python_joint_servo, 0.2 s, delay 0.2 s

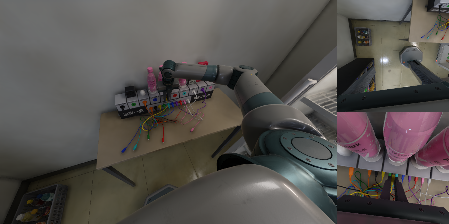R joints 73 47 -79 103 67 -85 64, 650 -284 137, 22 -3 -97, -15 -99 0, 12. L joints -4 122 21 105 -50 100 -154, 403 477 506, -12 -4 -99, 3 -100 3, 128. Torso joints 814. Base. Head -27 50. Camera 121 -34 685, 58 -29 -76, -45 -89 0
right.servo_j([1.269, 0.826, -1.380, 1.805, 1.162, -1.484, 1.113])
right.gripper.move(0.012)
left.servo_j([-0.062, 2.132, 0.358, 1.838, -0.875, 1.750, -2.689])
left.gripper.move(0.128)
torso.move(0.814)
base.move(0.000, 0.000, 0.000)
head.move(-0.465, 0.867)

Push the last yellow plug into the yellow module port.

right.servo_j([1.270, 0.809, -1.378, 1.755, 1.156, -1.466, 1.082])
right.gripper.move(0.000)
left.servo_j([-0.078, 2.139, 0.363, 1.828, -0.874, 1.745, -2.695])
